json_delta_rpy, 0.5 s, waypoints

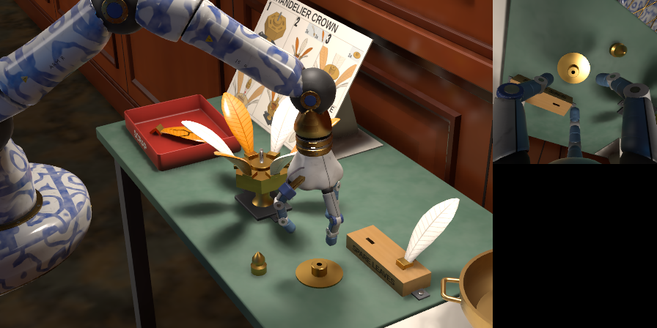R 543 -304 901, 3 -2 -100, 0 100 -2, 74, tips 0 -45 147, 38 22 146, -39 22 147. Base. Camera -54 -1323 1694, 36 79 -49, 90 -44 -4

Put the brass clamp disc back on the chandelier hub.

{"arm": {"position": {"x": 1.5, "y": -6.1, "z": -32.3}, "rotation": {"roll": 0.9, "pitch": 1.4, "yaw": 2.1}, "thumb": {"thumb_x": 0.0, "thumb_y": -0.3, "thumb_z": -0.4}, "index": {"index_x": 0.0, "index_y": -0.4, "index_z": 0.1}, "middle": {"middle_x": 0.4, "middle_y": 0.0, "middle_z": -0.4}}, "base": {"forward": 0.2, "left": 0.0, "turn_left": 0.0}}
